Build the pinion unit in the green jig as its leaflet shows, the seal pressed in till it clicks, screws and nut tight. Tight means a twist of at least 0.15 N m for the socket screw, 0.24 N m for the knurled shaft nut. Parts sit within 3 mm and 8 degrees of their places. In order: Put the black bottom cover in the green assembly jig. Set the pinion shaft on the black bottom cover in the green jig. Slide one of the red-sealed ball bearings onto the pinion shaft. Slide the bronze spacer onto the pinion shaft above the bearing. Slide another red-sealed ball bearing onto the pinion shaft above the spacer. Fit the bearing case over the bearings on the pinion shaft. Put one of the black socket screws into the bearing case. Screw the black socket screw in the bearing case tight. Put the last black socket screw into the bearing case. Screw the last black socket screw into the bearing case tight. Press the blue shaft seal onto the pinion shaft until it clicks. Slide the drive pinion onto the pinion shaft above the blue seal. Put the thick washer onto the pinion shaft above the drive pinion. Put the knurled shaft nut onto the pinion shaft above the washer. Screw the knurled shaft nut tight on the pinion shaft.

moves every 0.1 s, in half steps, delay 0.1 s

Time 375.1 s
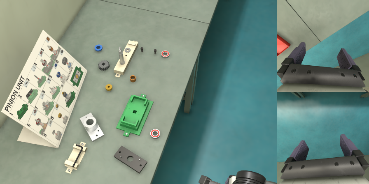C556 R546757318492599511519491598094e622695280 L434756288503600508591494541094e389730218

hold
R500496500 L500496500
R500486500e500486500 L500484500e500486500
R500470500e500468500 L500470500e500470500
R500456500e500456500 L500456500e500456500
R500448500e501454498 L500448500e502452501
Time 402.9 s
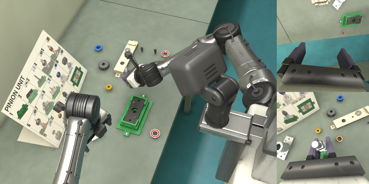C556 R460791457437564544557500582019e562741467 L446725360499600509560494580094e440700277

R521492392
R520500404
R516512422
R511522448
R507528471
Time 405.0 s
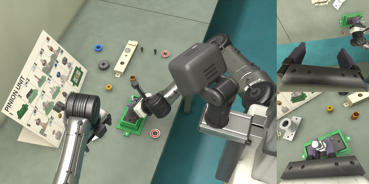C556 R466804434437564544557500582019e556753462 L446725360499600509560494580094e440700277

R502510501
hold
hold
hold
R500504500498500499517
hold
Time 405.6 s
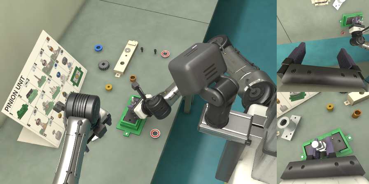C556 R466805434437564544557500582019e557753462 L446725360499600509560494580094e440700277

hold
hold
hold
hold
hold
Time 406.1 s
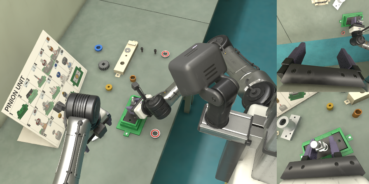C556 R466805434437565544557500582036e557753462 L446725360499600509560494580094e440700277

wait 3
R500488500
R501474498500498500500
R507456493500494500500
R516444482500486500524
R532440461501474498500
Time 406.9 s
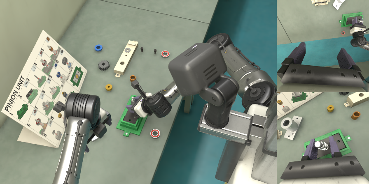C556 R467799432436565542555500584036e558749464 L446725360499600509560494580094e440700277

R545444443499464497500
R555452428500454496500
R559464421500446496500
R553486427499442494500
R544514438499440494500
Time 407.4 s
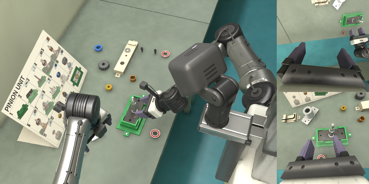C556 R479786416427567516520499598060e569741468 L446725360499600509560494580094e440700277

R529550454498440496500
R519578470498442496500
R513590482498448496500
R512588489499456497500
R510568492499468497500
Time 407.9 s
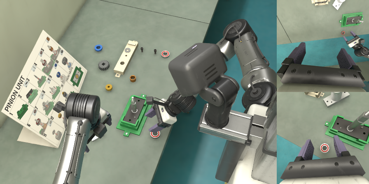C556 R486802407431569479471500596060e573741468 L446725360499600509560494580094e440700277

R506544494499480497500
R503520499501490498500
R502506501500496500500
hold
R500500500
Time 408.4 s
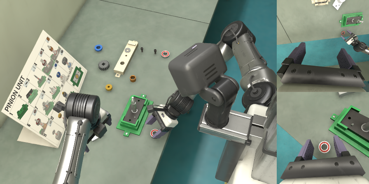C556 R487810406435570470458500591060e572741468 L446725360499600509560494580094e440700277

hold
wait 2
R501510498
R501520498
R499532497
R498536499
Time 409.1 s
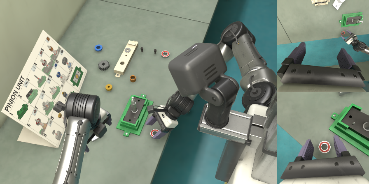C556 R487813406435570470458500591060e571744467 L446725360499600509560494580094e440700277

R500530500
R502520501
hold
hold
hold
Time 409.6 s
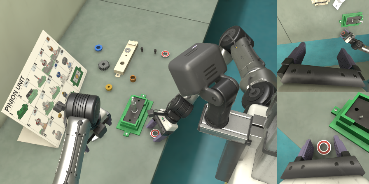C556 R487818406435570470458500591060e571746466 L446725360499600509560494580094e440700277

R500500500500500500460
R500500500500500500460
R500500500500500500460
R500500500500500500460
R500500500500500500460
R500500500500500500490
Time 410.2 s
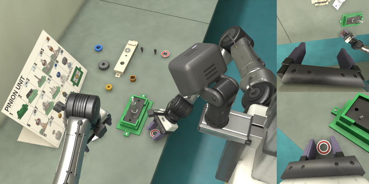C556 R487818406435570470458500591041e571746466 L446725360499600509560494580094e440700277

R500500500500500500490
R500500500500500500490
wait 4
R499490502500504500500
R499474502500508500500
R499450502500514500500
R498430503500518500500
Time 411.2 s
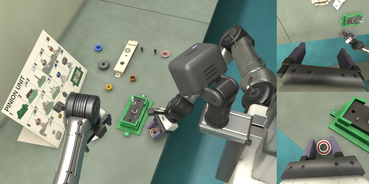C556 R487813406434570474463500593041e572745467 L446725360499600509560494580094e440700277

R495414508500524500500
R489408514500528500500
R478410527500530500500
R468420539500530500500
R456430555500532500500e484470506
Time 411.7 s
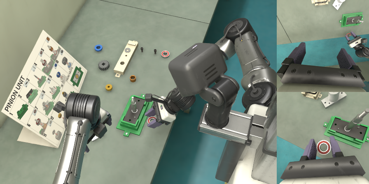C556 R483791411429570490487500599041e574737469 L446725360499600509560494580094e440700277

R447438566500532500500
R441442571500530500500
R442446570500530500500
R451462559502528501500
R462480545502524501500
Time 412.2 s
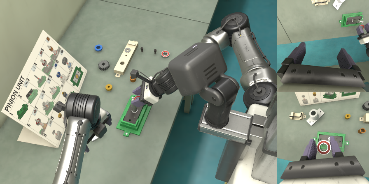C556 R469777428429570510514500599041e568732470 L446725360499600509560494580094e440700277

R476502530500520500500
R488516519500516500500
R496522507500510500500
R499516502502506501500
R500508500
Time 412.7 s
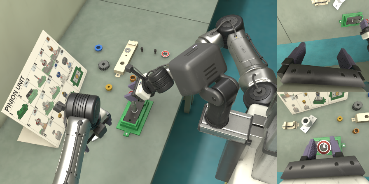C556 R465780433431570519526500596041e564735469 L446725360499600509560494580094e440699277

hold
hold
R500500500
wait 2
R500512500
R497526501
R496540500
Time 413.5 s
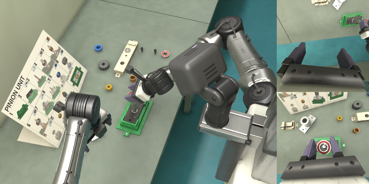C556 R465783433431570519527500596041e564736469 L446725360499600509560494580094e440700277

R498544499
R501548498
R500546500
R500546500
R500544500
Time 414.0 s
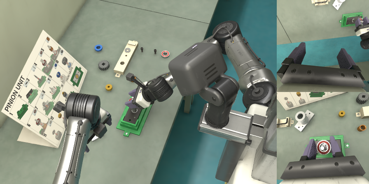C556 R465795433431570519527500596041e563741467 L446725360499600509560494580094e440699277

R500546500
R500546500
R500542500
R500538500
R500528500
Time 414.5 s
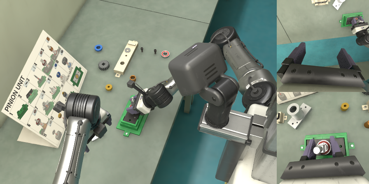C556 R465806433431570519527500596041e562747466 L446725360499600509560494580094e440699277

R500518500
hold
R500504500498500499500
hold
hold
R500500500500500500500
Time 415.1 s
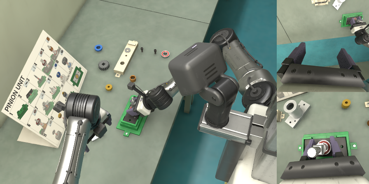C556 R465808433431570519527500596041e561748465 L446725360499600509560494580094e440700277

hold
hold
hold
R500500500500500500510
R500500500500500500507
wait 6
R500490500500502500500
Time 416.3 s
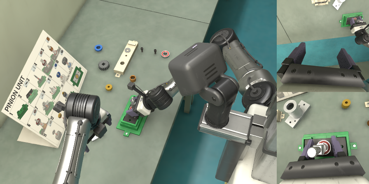C556 R465808433431570519527500596048e561748465 L446725360499600509560494580094e440699277

R500478500500504500500
R500454500500506500500
R502432501500506500500
R501410503501508503500
R500402504501510503500
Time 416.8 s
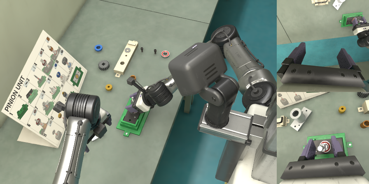C556 R465794433432569522531500595048e562742467 L446725360499600509560494580094e440700277

R499414513502512501500
R498434529502512501500
R497470550500512500500
R497502569500512500500
R496530585502512501500
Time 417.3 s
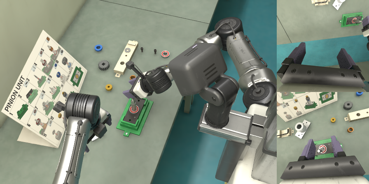C556 R464781443434569530542500591048e565736469 L446725360499600509560494580094e440700277

R495546594501512503500
R495552598501512503500
R495552598502512501500
R496552597502512501500
R496552592502510501500
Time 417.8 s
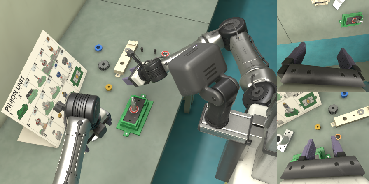C556 R463794468437568538551500586048e568738469 L446725360499600509560494580094e440699277

R496552581501510503500
R497554564502510501500
R499550539500508500500
R499542521500506500500
R502530508
